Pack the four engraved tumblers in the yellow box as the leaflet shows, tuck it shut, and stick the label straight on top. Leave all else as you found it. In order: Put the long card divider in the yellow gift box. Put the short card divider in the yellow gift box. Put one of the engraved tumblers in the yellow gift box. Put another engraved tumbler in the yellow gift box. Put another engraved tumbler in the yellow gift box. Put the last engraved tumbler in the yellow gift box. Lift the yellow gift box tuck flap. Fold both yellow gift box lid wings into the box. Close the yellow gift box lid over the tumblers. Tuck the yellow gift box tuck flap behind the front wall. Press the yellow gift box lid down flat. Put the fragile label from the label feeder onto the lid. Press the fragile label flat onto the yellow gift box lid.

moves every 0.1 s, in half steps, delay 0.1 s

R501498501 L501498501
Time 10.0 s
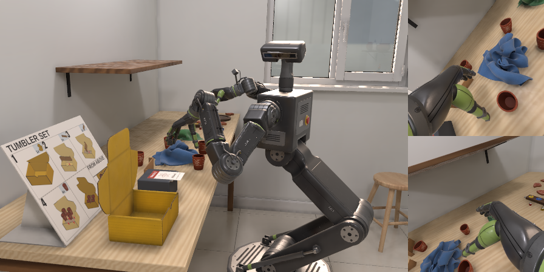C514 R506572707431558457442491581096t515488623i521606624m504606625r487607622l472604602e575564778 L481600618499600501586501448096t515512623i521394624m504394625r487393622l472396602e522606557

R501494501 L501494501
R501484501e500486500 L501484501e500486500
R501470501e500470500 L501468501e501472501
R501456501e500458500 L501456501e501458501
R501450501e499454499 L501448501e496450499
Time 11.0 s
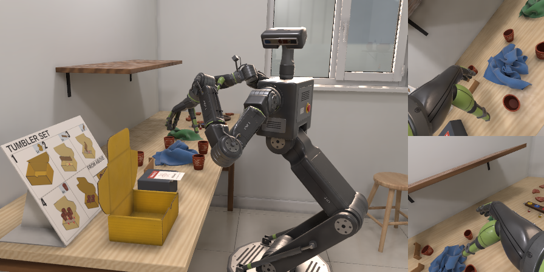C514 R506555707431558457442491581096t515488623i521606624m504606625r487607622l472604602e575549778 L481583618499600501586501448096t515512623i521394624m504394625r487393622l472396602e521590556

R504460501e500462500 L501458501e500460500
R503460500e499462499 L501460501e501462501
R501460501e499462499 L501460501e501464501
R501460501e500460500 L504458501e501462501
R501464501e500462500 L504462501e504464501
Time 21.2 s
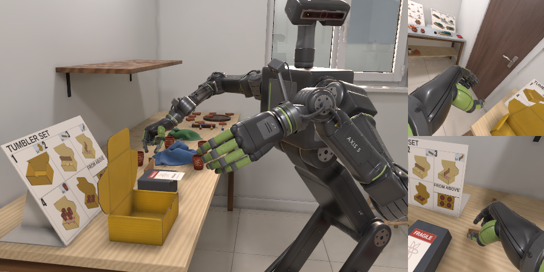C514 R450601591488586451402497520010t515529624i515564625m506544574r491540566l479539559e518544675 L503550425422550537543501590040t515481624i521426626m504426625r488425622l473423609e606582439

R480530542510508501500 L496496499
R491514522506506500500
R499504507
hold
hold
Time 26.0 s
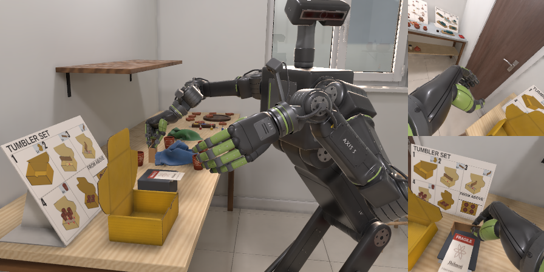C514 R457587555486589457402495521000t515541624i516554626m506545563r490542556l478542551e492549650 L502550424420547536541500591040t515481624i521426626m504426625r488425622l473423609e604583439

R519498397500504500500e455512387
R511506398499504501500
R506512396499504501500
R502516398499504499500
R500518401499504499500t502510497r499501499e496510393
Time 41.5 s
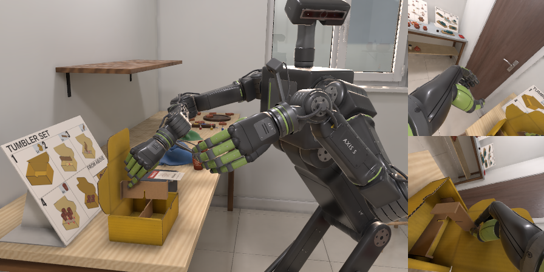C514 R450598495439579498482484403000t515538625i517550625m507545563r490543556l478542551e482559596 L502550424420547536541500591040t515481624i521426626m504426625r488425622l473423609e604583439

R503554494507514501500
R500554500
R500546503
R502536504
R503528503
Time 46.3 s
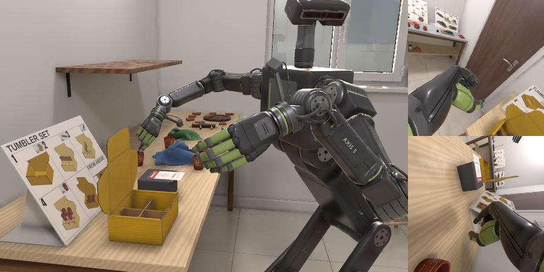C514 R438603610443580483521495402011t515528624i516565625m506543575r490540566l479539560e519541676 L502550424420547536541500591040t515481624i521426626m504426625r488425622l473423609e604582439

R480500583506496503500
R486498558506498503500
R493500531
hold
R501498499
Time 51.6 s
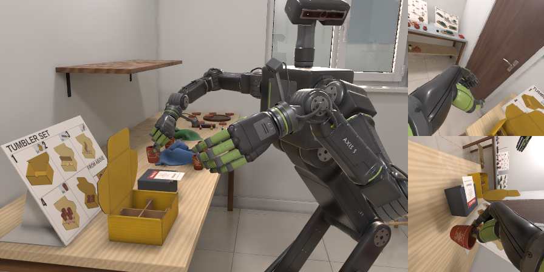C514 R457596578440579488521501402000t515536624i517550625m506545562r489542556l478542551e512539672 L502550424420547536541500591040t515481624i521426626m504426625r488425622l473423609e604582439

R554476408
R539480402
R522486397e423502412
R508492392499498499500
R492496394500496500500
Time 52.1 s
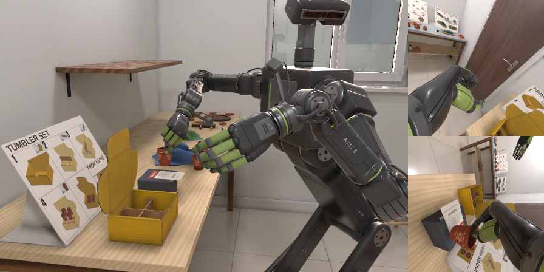C514 R469591552441580488520500402000t515536624i517550625m506545562r489542556l478542551e495540656 L502550424420547536541500591040t515481624i521426626m504426625r488425622l473423609e604582439

R481500395500494500500
R475502398
R474502399499494501500i501495498r500501500
R473504398499494501500
R471504399497494500500e483496402
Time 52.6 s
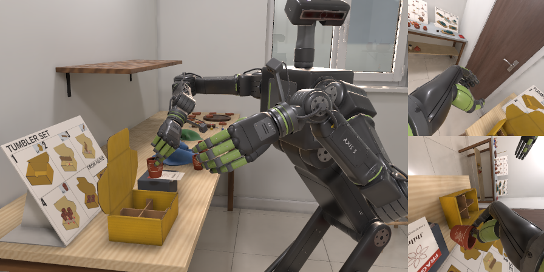C514 R464592523442580486524501403000t515536624i517550625m506545562r489543556l478542551e481542628 L502550424420547536541500591040t515481624i521426626m504426625r488425622l473423609e604582439

R471504396497494500500
R470502398499494501500
R471502402499494501500
R471502405499494501500
R476502423
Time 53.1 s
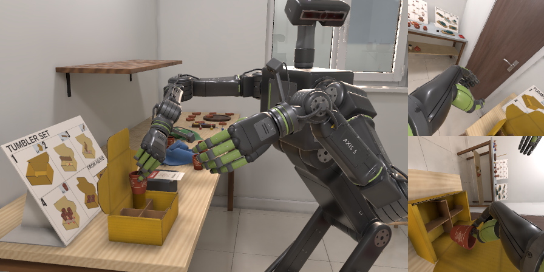C514 R456593494443580482530500404000t515536624i517550625m506545562r490543556l478542551e479542600 L502550424420547536541500591040t515481624i521426626m504426625r488425622l473423609e604582439

R483500443499498501500
R489498471
hold
hold
R500498506
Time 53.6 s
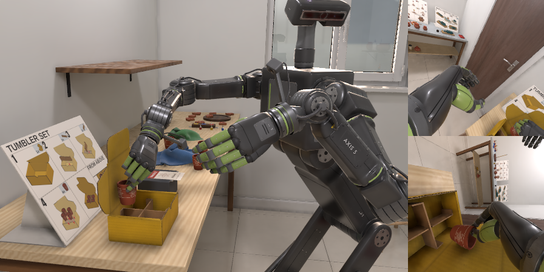C514 R452594480443580481531500405000t515536624i517550625m506545562r490543556l478542551e482543585 L502550424420547536541500591040t515481624i521426626m504426625r488425622l473423609e604582439

hold
hold
R502498504
R500498506
hold
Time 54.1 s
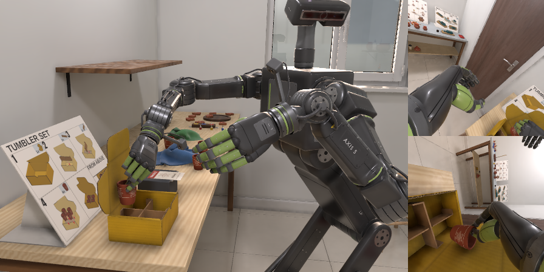C514 R451594480443580481531500405000t515536624i517550625m506545562r490543556l478542551e482543586 L502550424420547536541500591040t515481624i521426626m504426625r488425622l473423609e604582439

hold
Rt503514495
hold
R503510503503500500500
R503534506506500500500
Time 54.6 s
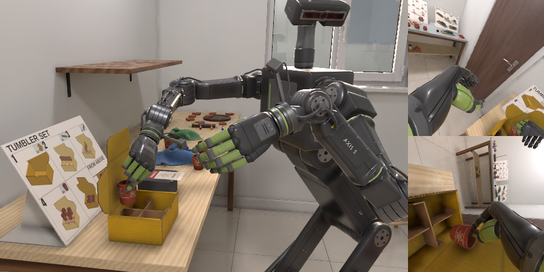C514 R451594481442580481531500405000t516536624i517550625m506545562r490543556l478542551e482543586 L502550424420547536541500591040t515481624i521426626m504426625r488425622l473423609e604582439

R504554507504498501500
R504566504
R503562503501500501500e510530490
R500548503e508522488
R501532501e507518493
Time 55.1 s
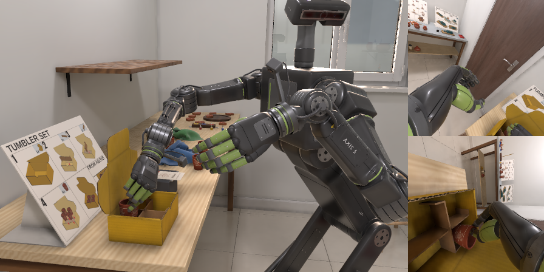C514 R452610481442580483532503405000t516536624i517550625m506545562r490543556l478542551e483550584 L502550424420547536541500591040t515481624i521426626m504426625r488425622l473423609e604582439

R504528504e505518494
R503514503t501507498i500498499
Rt499500500i500501500
Rt500498500i500502501
Rt500496500i499504502
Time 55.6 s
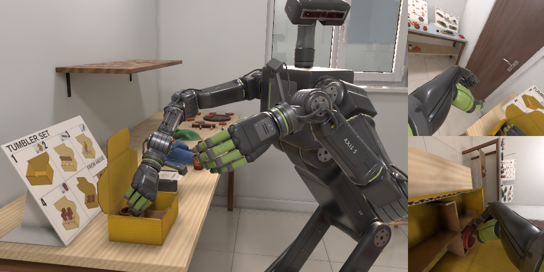C514 R452615481442580483532503405000t515535625i517550625m506545562r490543556l478542551e484553583 L502550424420547536541500591040t515481624i521426626m504426625r488425622l473423609e604582439

Rt500492499i498514501m500499503r500499502l500499501
Ri498513500m500499506r500500504l501498505
Rt500498500i499508500m500497506r500499504l500499503
Rt500504500m500499506r501497504l501498505
Ri500499500m500501504r500498504l500500503
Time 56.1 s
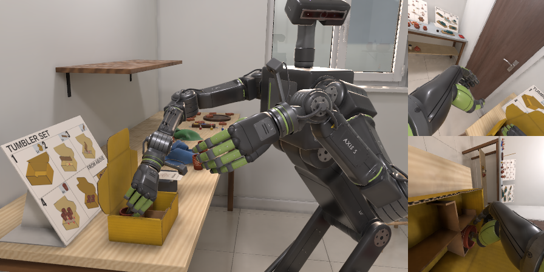C514 R452615481442580483532504405010t515528624i515563626m506543568r490542560l478541554e484553583 L502550424420547536541500591040t515481624i521426626m504426625r488425622l473423609e604582439

Rm500501504r500499504
Rr500501503l500500502
Rm500500502r500500502
Rm500500502r500500502
R500484503l501500501
R500458503499500499500
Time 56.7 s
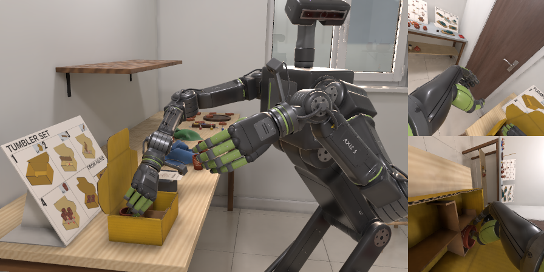C514 R452615481442580483532504405006t515532624i515562626m506544574r490540565l478540558e484553583 L502550424420547536541500591040t515481624i521426626m504426625r488425622l473423609e604582439

R501452501l501499501e496488504
R501472501e503522506
Re509548503
Re513554501
Re517554499
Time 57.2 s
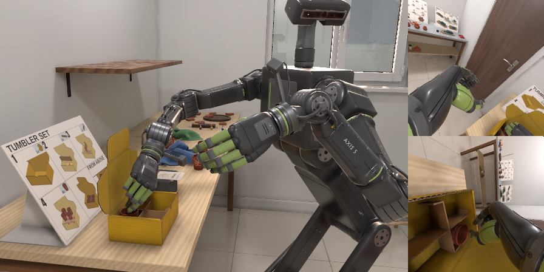C514 R452608481443580483532503405005t515532624i515562626m506544575r490540566l479539560e484556585 L502550424420547536541500591040t515481624i521426626m504426625r488425622l473423609e604582439

Re521556495
Re524554492
Re527552489
Re529550483
R502498504e531546482
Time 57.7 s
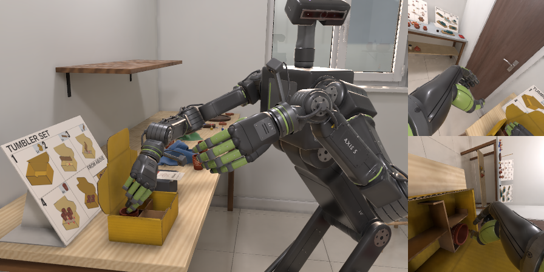C514 R452608481443580483532503405005t515532624i515562626m506544575r490540566l479539560e489570584 L502550424420547536541500591040t515481624i521426626m504426625r488425622l473423609e604582439

R500498503500502503500e532542481
R500498503e536540476
Re539538473
R503486511500498500500t500496500i500504499e531530482
R508460532499496501500e507518512
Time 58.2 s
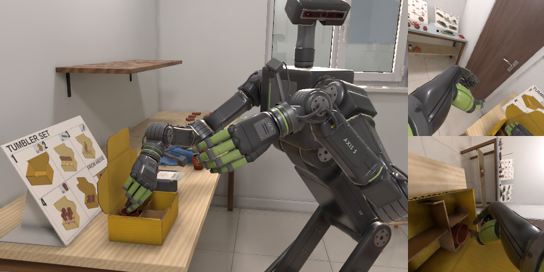C514 R452608481442580483532503405005t515532624i515562626m506544575r490540566l479539560e498582579 L502550424420547536541500591040t515481624i521426626m504426625r488425622l473423609e604582439

R513446559497492506500i500503500e490514546
R518468586497486509500e486520583
R526498604499482510500e491528606
R528508608499480510500
R528510608499480507500
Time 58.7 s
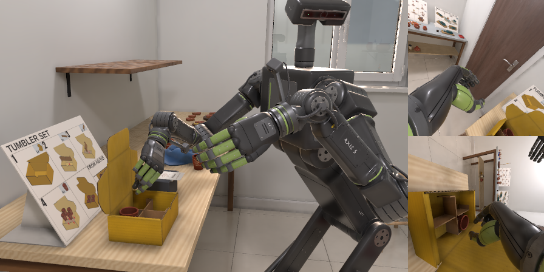C514 R456601498440576476541503409011t515528624i515565626m506544575r490540566l479539560e498589595 L502550424420547536541500591040t515481624i521426626m504426625r488425622l473423609e604582439

R528508608499480507500
R528506608496482507500
R525504611495484506500
R522502611493486504500
R518498610492488503500
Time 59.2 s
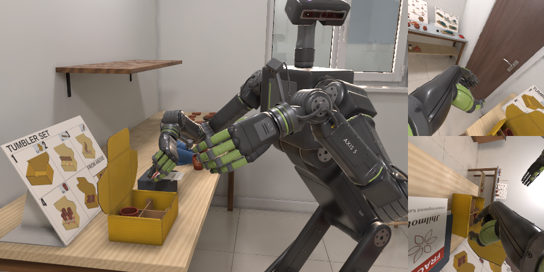C514 R463603526439570463555505417011t515528624i516565626m506544575r490540566l479539560e504592627 L502550424420547536541500591040t515481624i521426626m504426625r488425622l473423609e604582439

R516496611490490502500
R514492609489494500500e555466609
R511488611486496498500e561458604
R509486610486498495500e564450595
R507482610484500493500
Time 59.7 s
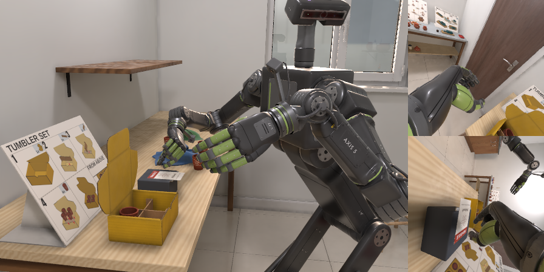C514 R467601555441565452562497421011t515528624i516565626m506544575r490540566l479539560e518584657 L502550424420547536541500591040t515481624i521426626m504426625r488425622l473423609e604582439

R504478607480502492500
R499476606478506491500
R498474608478506491500
R498474608478508488500
R498474605478508488500
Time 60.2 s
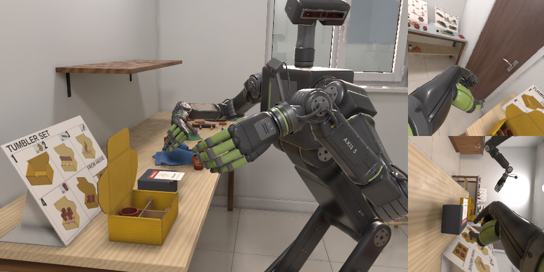C514 R468595584444559442559479422011t515528624i516565626m506544575r490540566l479539560e538575674 L502550424420547536541500591040t515481624i521426626m504426625r488425622l473423609e604582439

R499476606480508489500
R504478607483510489500
R508484606485512489500e547506503
R516490606491514489500e547498506
R522496605497516489500e550496505
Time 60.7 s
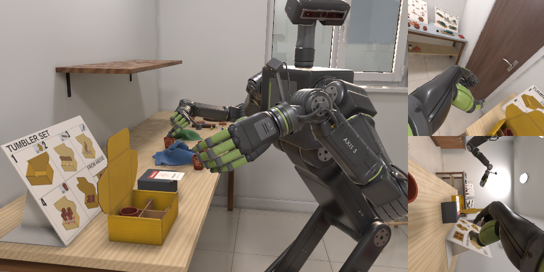C514 R469589612443553437550461423011t515528624i516565626m506544575r490540566l479539560e553580674 L502550424420547536541500591040t515481624i521426626m504426625r488425622l473423609e604582439

R529500601503516491500e551494504
R536508599508518491500e555492502
R541516593514522491500e559488501
R545520589520522491500e565486498
R551524583524522492500e563494491
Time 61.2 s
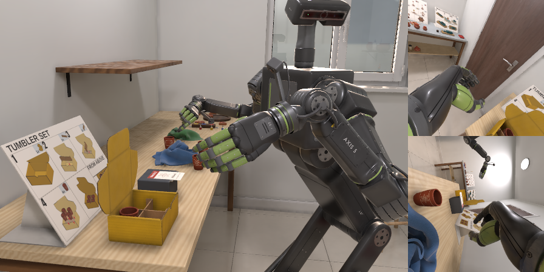C514 R478590640438560449533461414011t515528624i516565626m506544575r490540566l479539560e568578675 L502549424420547536541500591040t515481624i521426626m504426625r488425622l473423609e604582439

R554528580528524493500e560510480
R553532575528524493500e551526469
R552532573528524493500e549518471
R552532573528522493500e546510474
R549530568528520493500e536514473
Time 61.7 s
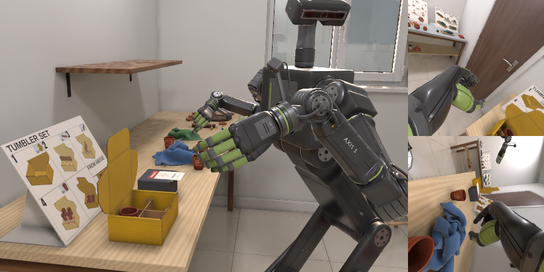C514 R493598663434572479512483402011t515528624i516565626m506544575r490540566l479539560e584581669 L502549424419547536541500591040t515481624i521426626m504426625r488425622l473423609e604582439

R539524555522518494500e528512476
R525516537515512495500e521502487
R512506517e511496497
R502502504503502500500
hold
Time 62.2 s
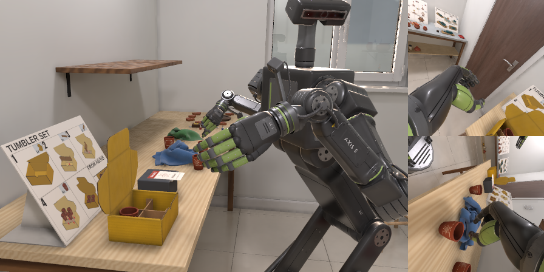C514 R502604676436577500499499400011t515528624i516565626m506544575r490540566l479539560e591583664 L502549424419547536541500591040t515481624i521426626m504426625r488425622l473423609e604582439

hold
hold
hold
R496498496
R494498495
hold
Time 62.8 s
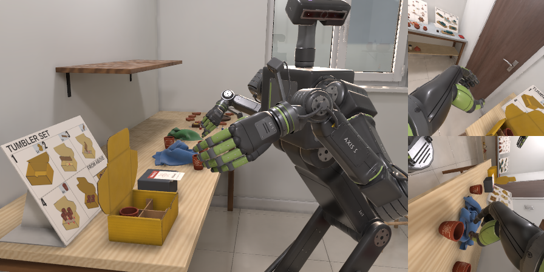C514 R502604676436577501498500400011t515528624i516565626m506544575r490540566l479539560e591583664 L502549424419547536541500591040t515481624i521426626m504426625r488425622l473423609e604582439

hold
hold
R494518495
R491538492
R491544492500498500500
R494544495
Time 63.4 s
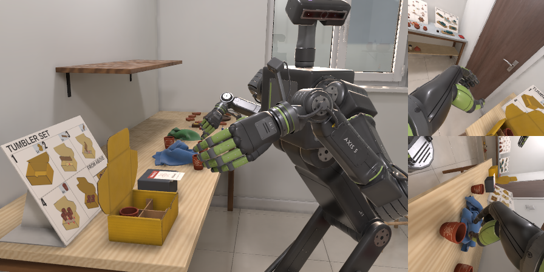C514 R501608675436577501498500400011t515528624i516565626m506544575r490540566l479539560e590585663 L502549424419547536541500591040t515481624i521426626m504426625r488425622l473423609e604582439

R496538496
R499532499
R500518500
hold
hold
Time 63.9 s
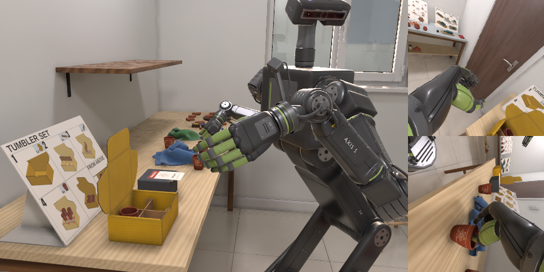C514 R500618674436577501499500400011t515528624i516565626m506544575r490540566l479539560e589588660 L502549424420547536541500591040t515481624i521426626m504426625r488425622l473423609e604582439

Rt500505500i500495500
hold
Ri500494500
Rt500504500i501494500
Rt500504500i501494500
Ri501494500
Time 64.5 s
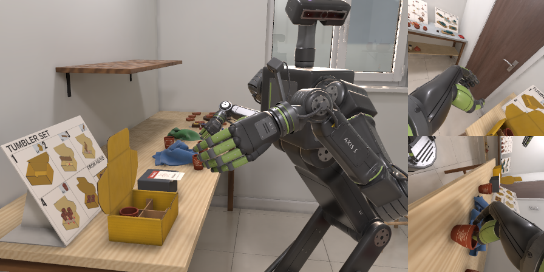C514 R500618674436577501499500400003t515533624i516559626m506544575r490540566l479539560e589588660 L502549424420547536541500591040t515481624i521426626m504426625r488425622l473423609e604582439

Rt500504500i501494500
Rt500504500
R497500500t500501500i500497499
Rt500505498i500494498m500500499r500500499l500500499
Rt501509496i501490496m500500497r500500497l500500498
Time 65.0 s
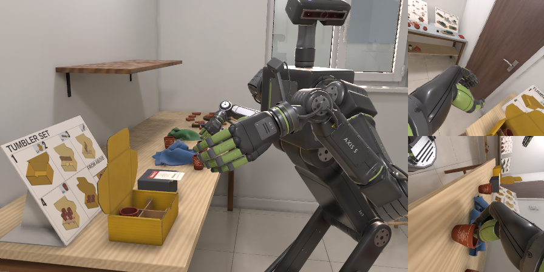C514 R500617674436577501499500400000t515536625i517553626m506544575r490540566l479539560e589588660 L502549424419547536541500591040t515481624i521426626m504426625r488425622l473423609e604582439

Rt501512496i502489496l501500497
Rm500500497r500500497
Rm500500497r500500497l501501497
Ri502489496m500500497r500500497e496510493
Rm500500497r500500497l500500498e487524485
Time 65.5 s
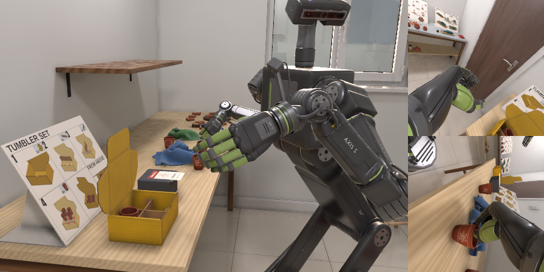C514 R500618674436577501499500400000t515538624i517552625m507544571r490540562l479539556e589588660 L502549424420547536541500591040t515481624i521426626m504426625r488425622l473423609e604582439

Rm500500497r500500497l500500498e482530481
R499482499
R500454497m500500497r500501497l500501498e502486513
R499434477500492500500e505476521
R500432448500482500500m500500497l500501498
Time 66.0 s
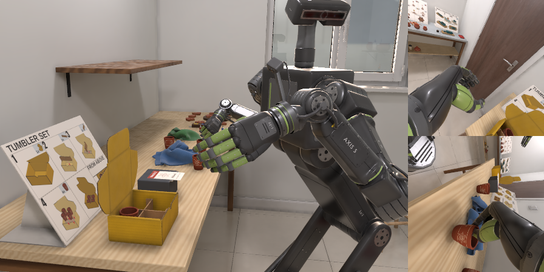C514 R500613674436577501499500400000t515537624i517551625m507544566r490540558l479540553e587591659 L502549424420547536541500591040t515481624i521426626m504426625r488425622l473423609e604582439

R500440421500472500500
R500452407500464500500m500501498r499501499l500501499
R500462401500462500500
R498464400499462499500
R495466397499462499500r500502499
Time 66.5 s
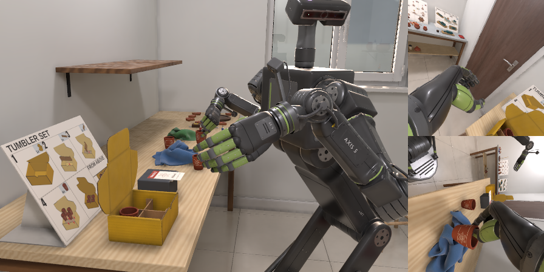C514 R500599653438577484525501403000t515537624i517551625m507545563r490542556l478541551e585588663 L502549424420547536541500591040t515481624i521426626m504426625r488425622l473423609e604582439

R491468396500466500500
R487472394499470501500e450490524
R482476393497472500500e440486526
R477480393497476500500
R471482393499480501500e414492516
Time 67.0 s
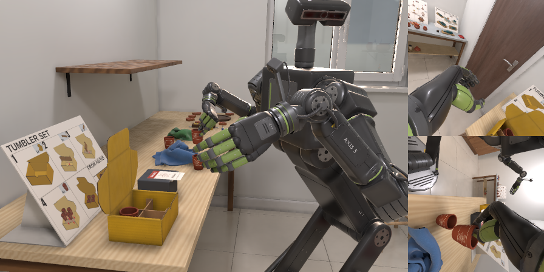C514 R498591624446577466553500415000t515537624i517551625m507545563r490543556l478541551e572585670 L502549424420547536541500591040t515481624i521426626m504426625r488425622l473423609e604582439

R467486395499484501500e406488513
R464490395499486501500
R463492397497488500500
R461492398497490500500
R464494406499492501500
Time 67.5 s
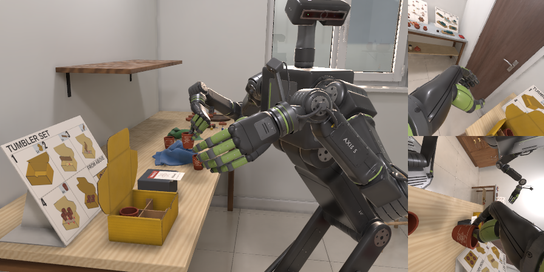C514 R489588595452577458566500424000t515537624i517551625m507545563r490543556l478541551e546578674 L502550424420547536541500591040t515481624i521426626m504426625r488425622l473423609e604582439

R469494419497494503500
R472494427497496503500
R469496425
R466498413497502500500
R463500402497506500500
